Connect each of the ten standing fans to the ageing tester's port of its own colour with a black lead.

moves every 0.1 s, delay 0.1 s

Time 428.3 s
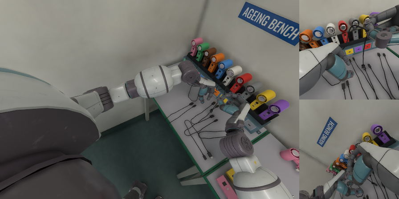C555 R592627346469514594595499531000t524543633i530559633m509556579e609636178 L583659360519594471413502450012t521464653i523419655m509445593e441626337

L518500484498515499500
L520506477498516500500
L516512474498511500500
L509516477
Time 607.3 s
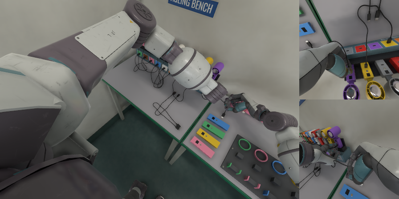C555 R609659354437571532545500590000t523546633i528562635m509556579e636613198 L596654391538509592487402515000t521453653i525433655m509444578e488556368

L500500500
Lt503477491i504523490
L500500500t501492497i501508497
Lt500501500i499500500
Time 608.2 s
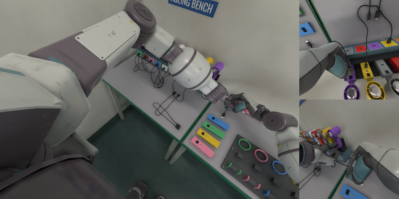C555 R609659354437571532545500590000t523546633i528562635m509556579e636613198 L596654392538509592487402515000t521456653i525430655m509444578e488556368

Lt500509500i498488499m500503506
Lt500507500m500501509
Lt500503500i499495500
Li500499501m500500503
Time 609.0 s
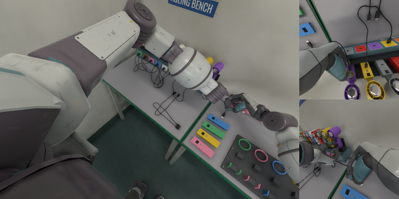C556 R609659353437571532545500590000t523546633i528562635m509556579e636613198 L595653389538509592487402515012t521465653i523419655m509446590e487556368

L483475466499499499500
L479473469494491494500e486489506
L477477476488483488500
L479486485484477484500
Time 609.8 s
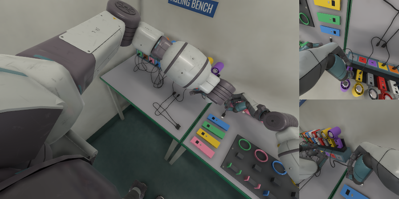C556 R608657353436569533545499589000t523546633i528562635m509556579e635614197 L579641372503533594450419530012t521465653i523419655m508446592e471560371

R479484498507507508500 L485501497481473481500e470517500
R475482498508508510500 L484503498481474482500e468519500
R473479500510509511500 L485502500481474482500e466518499
R471479499510510512500 L485503502481474481500e464518498
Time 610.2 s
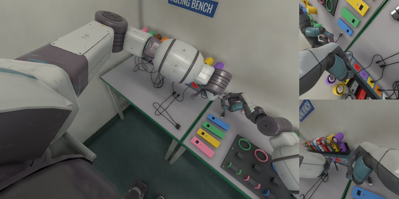C555 R599650354432557546555497584000t523546633i528562635m509556579e628621191 L572643371481559579421443523012t521465653i523419655m508446592e459567372

R470479499510510513500 L484504502481474481500
R470478499510510513500 L483504501482474482500
R470479500510510512500 L483505501481474482500
R470480500510510512500 L483505502481474481500
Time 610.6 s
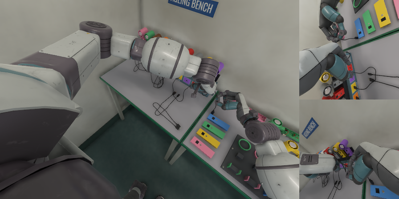C555 R588640354432538562566497575000t523546633i528562635m509556579e609637186 L565645370475582551405470502012t521465653i523419655m508446592e443574369

R471481500510510511500 L483506502481474481500
R475483500508508510500 L484507501481474482500e459515488
R480486500507507508500 L485508501481474482500e461514486
R487490500505505506500 L486509501482474482500e461515484
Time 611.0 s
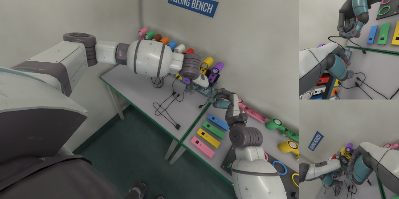C555 R578632354436520574575499566000t523546633i528562635m509556579e585650185 L559648369486597518405492470012t521465653i523419655m508446592e427581364

R490495500503503504500 L487512500482474482500e462518482
R495497500502502502500 L490513499482474482500
L494513498482475482500
L501515496484478484500
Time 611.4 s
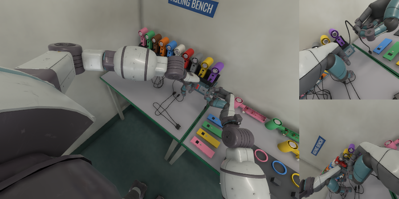C555 R574629354438514577578500562000t523546633i528562635m509556579e576653186 L556653368510599491421502438012t521465653i523419655m508446592e413589357

L506515495488483488500
L512513495493489492500
L513509496497495496500
L509505498
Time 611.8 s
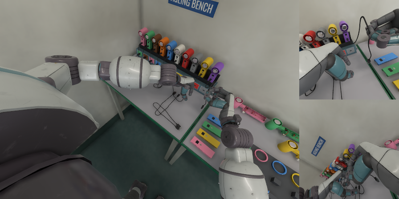C555 R574629354438514577578500562000t523546633i528562635m509556579e576653186 L559658365528594480437502423012t521465653i523419655m508446592e412597352

hold
L500501500500500500500
hold
hold
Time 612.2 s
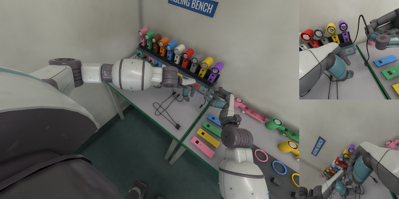C555 R574629354438514577578500562000t523546633i528562635m509556579e576653186 L561659365528594480437502422012t521465653i523419655m508446592e413597352

hold
hold
hold
hold
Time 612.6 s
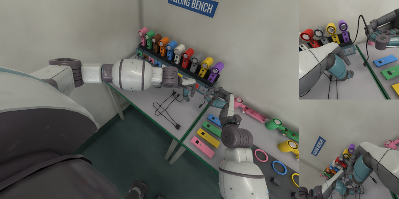C555 R574629354438514577578500562000t523546633i528562635m509556579e576653186 L561659365528594480437502422012t521465653i523419655m508446592e413597352

R500500499
hold
hold
hold
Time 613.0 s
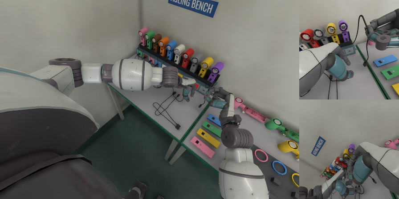C555 R574629354438514577578500562000t523546633i528562635m509556579e576653185 L561659365528594480437502422012t521465653i523419655m508446592e413597352

R497500504500495500500
R493499508500491500500
R490499513500486500500
R488500515500483500500
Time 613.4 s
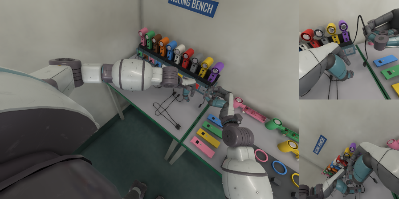C555 R572629356432514572573500568000t523546633i528562635m509556579e590648188 L561659365528594480437502422012t521465653i523419655m508446592e413597352

R490500514500483500500
R492501512500485500500e576450525 L499500501
R493501508499488500500e557458522 L495499506
R496500506499492500500e538468517 L491497514499501499500
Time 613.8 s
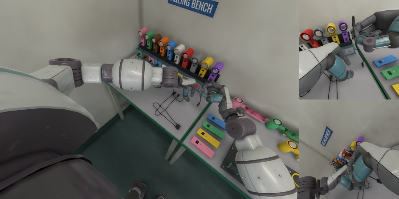C556 R567629360419513558558499581000t523546633i528562635m509556579e613635195 L561659365528594480437502422012t521465653i523419655m508446592e413597352

Re520482510 L488495523499504499500
L488494528499508499500
L496496527499516500500
L506496523499523500500
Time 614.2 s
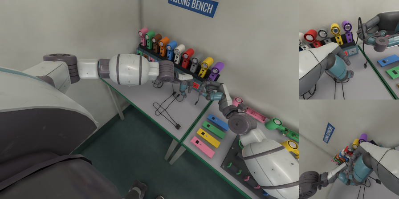C555 R566629361416514552552500585000t523546633i528562635m509556579e624626200 L556657374527593477431502428012t521465653i523419655m508446592e410589355

L515495517501527502500
L519496511502527505500e536481520
Re501499501 L522495504504526508500e543485519
Re501499501 L523493499506525510500
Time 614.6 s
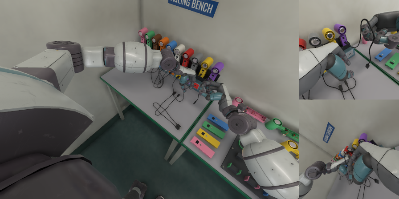C556 R566629361416514552552500585000t523546633i528562635m509556579e624626200 L561656380513595471410499457012t521465653i523419655m508446592e423581363

Re501500500 L522496489506523510500
Re500500500 L520499479505519509500
Re500500500 L513508470503511506500
Re500500500 L506515467
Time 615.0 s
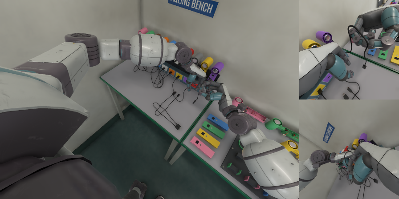C556 R566629361416514552552500585000t523546633i528562635m509556579e624626200 L569655375493597477402489485012t521465653i523419655m508446592e437579367

Re500500500 L499522471
Re500500500 L498521479
Re500500500 L498517487
Re500500500 L497514492
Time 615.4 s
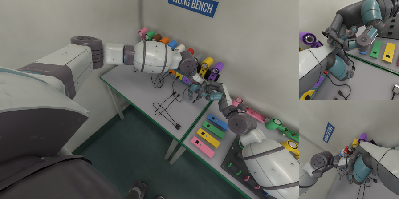C555 R566629361416514552552500585000t523546633i528562635m509556579e624626200 L569663365491597478402488486012t521465653i523419655m508446592e437584365

Re500500500 L495507496
Re500499500 L493500500
Re500499500 L492499500
Re500500500 L492499500
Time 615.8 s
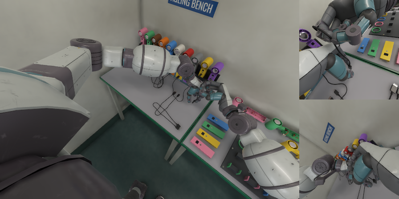C555 R566629361416514552552500585000t523546633i528562635m509556579e624626200 L567665363492597478402488486012t521465653i523419655m508446592e435584365

Re500501500 L495500500
Re500501500
Re500500500
Re500500500
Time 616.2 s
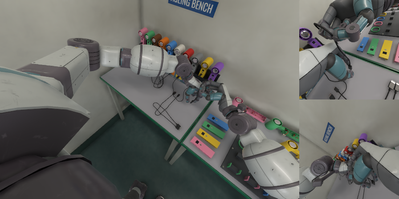C555 R566629361416514552552500585000t523546633i528562635m509556579e624626200 L565665363492597477402488486012t521465653i523419655m508446592e434584365

Re500500500
Re500500500
hold
hold
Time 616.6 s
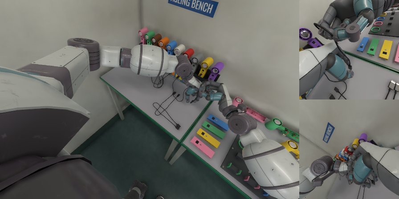C555 R566629361416514552552500585000t523546633i528562635m509556579e624626200 L565665363491597477402488486012t521465653i523419655m508446592e434584365

hold
hold
L502500500501505500500t500499500i500503500
L503500499501511501500t500495500i500506500
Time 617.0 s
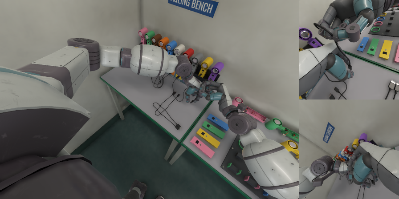C555 R566629361416514552552500585000t523546633i528562635m509556579e624626200 L565665363491597477402488486012t521465653i523419655m508446592e434584365

L504500499501514502500i500506500
L505500499501513502500t500496500i501506500
L505501499502513501500t500496500i501506500
L504501498502513501500t500496500i501506500
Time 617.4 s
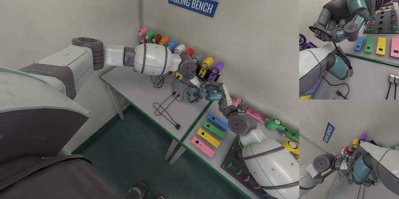C555 R566629361416514552552500585000t523546633i528562635m509556579e624626200 L567665363486597481401486504003t522459653i524427655m508446592e440584366

L502500499501508501500t500496500i501506500
Lt500496500i501507499
Lt500496499i501506498
Lt501488497i502512496m501500497
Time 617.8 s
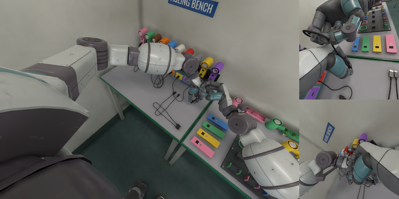C555 R566629361416514552552500585000t523546633i528562635m509556579e624626200 L568665363483597484402486514000t522457654i525432656m508446592e442584366

Lt502482494i503518493m501500496
Lt502482494i503519493m500500496
Rt502510496 Lt501482494m500500496
R503499500t501502499i500500498m500499503 Lm500500496
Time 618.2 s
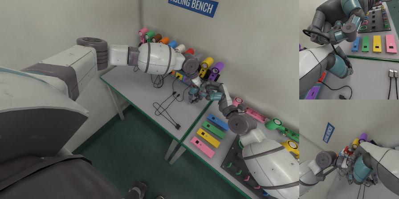C555 R566629361416514552552500585000t523546633i528562635m509556579e624626200 L568665363483597484402485514000t522456653i525433655m509446588e442584366

R507499501t501487502i498518502m500498509 Lm500500496
R509499501t501477504i496530503m500499507 Lm500500496
R509499501t500480503i496527503m500500509
R508499500t500487501i498515501m500500507 Lm500500496
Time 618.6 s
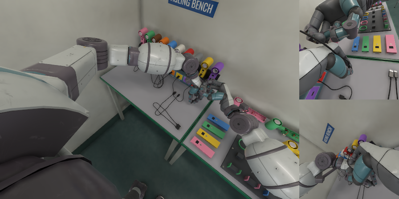C555 R568629362416514552552500585020t524530636i525585638m509554586e628622200 L568665363483597484402485513000t521456653i525433655m509446583e442584366

R508499501t500495500
R507501502i500502500
R506502504i500502500 Lm500498499
R505503504
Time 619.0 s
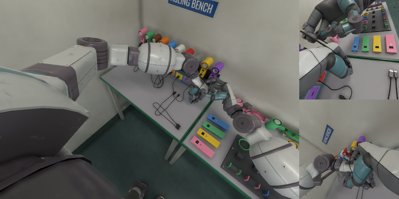C555 R571629362416514552552500585032t524522636i524594638m509554593e632617202 L568665363483597484402485514000t521456653i525433655m509446580e442584366

R506502504e513485508
R510501498e504495498
R515499492e491511485
R523496484e484519474
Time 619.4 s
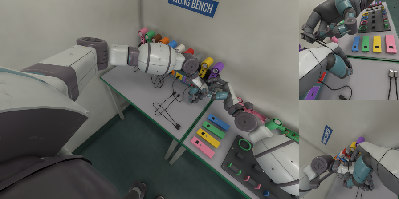C556 R574630362416514552552500585032t524522636i524595638m509554593e634616201 L568666363483597484402485514000t521456653i525433655m509444579e442583365

R530497479500499499500e488514471
R536504479498499495500e501498475
R536513483495498490500i500499500e513483484 L500499500501501500500
R529525494491498484500e526467500 L500497498504505502500
